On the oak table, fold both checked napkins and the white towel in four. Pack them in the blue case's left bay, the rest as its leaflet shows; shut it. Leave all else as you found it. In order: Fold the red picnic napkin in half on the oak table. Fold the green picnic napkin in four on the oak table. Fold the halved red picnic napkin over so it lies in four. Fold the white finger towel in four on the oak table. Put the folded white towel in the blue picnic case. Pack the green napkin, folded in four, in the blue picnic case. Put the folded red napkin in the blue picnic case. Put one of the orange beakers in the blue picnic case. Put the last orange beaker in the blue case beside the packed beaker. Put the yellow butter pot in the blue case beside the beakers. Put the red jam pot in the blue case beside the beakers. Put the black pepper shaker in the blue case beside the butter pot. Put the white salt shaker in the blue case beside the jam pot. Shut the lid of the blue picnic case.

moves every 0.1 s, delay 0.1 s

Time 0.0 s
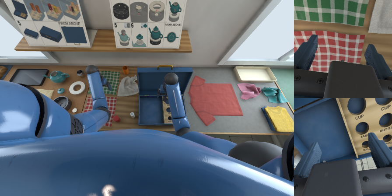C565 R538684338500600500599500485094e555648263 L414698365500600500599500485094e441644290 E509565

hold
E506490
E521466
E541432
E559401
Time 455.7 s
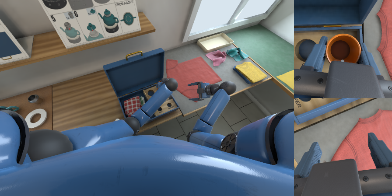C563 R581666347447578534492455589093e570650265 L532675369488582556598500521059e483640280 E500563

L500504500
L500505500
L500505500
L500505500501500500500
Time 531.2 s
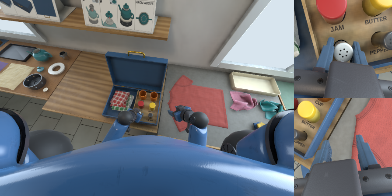C563 R547666313472581551588500547050e554643208 L491685313525588540585500448034e435647223 E500563

L500503500
hold
R500500501
hold
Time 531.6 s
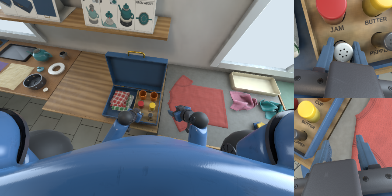C563 R547666313472581551588500547050e554643208 L491685313525588540585500448034e435647223 E500563

hold
L499501499499500500510
L499497499499500500508
L500488500
L500479500
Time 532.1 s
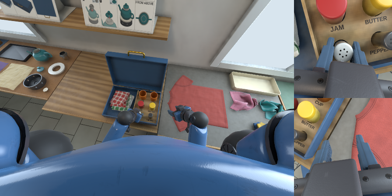C563 R547666313472581551588500547050e554643208 L491684313525588539585499448043e436648223 E500563

L500476500
L500476501
L499476502
L499477504
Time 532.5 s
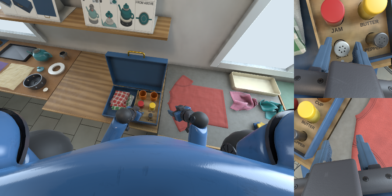C563 R547666313472581551588500547050e554643208 L491673313525588540585499448042e438649226 E500563

L499481504
L499487503
L499493502
L499498501500501501500
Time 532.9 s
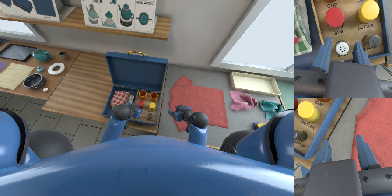C563 R547666313472581551588500547050e554643208 L491666314525588539585499448042e440650229 E500563

L500500500
L500500500500500500500
hold
L500500501
L500500502 B498500500
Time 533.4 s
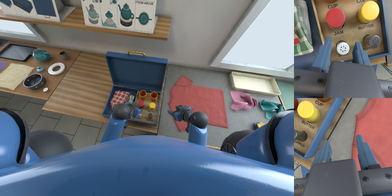C563 R547666313472581551588500547050e554643208 L491666315525589539585500447042e441650230 E500563

L500500503 B497500500
L500500504 B495500500
L500499505 B495500500
L500500506 B493500500
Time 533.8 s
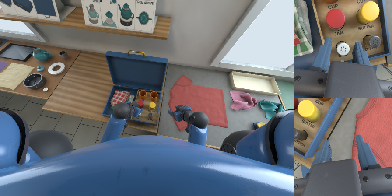C563 R547666313472581551588500547050e554643207 L491666316525589539585500447042e442650231 E500563

L500500507 B492500500
L500500508 B491500500
L500499509 B491500500
L500500510 B490500500
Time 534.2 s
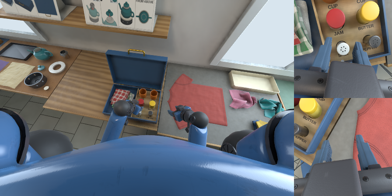C563 R547666313472581551588500547050e554643207 L491666320525589539585500447042e444651233 E500563

L500500512 B488500500
L500499512 B487500500
L500499512 B487500500
L501499513 B486500500
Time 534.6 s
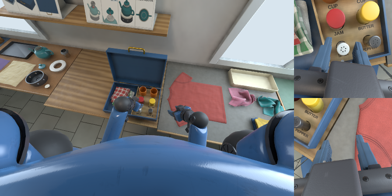C563 R547666313472581551588500547050e554643207 L491666325525589539585500447042e447652238 E500563

L500500515 B485500500
L500500516 B485500500
L500500515 B485500500
L500500515 B484500500
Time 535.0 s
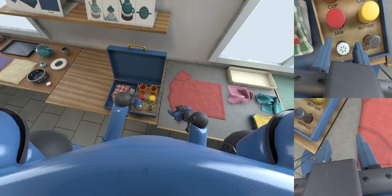C563 R547666313472581551588500547050e554643208 L491666332525589539585500447042e450652244 E500563

L500499516 B483500500
L500499516 B483500500
L500500516 B483500500
L500500516 B483500500
